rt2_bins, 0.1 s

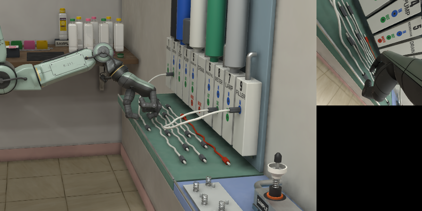R 599 -89 33, -1 -48 -88, 100 -2 0, 16, tips 22 32 129, 23 81 131, 8 53 90, -13 49 80. Camera 163 -1747 552, 27 93 -26, 96 -28 2

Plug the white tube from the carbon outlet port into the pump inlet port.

0 128 129 122 128 128 128 218 128 128 128 128 128 128 128 128 128 128 128 128
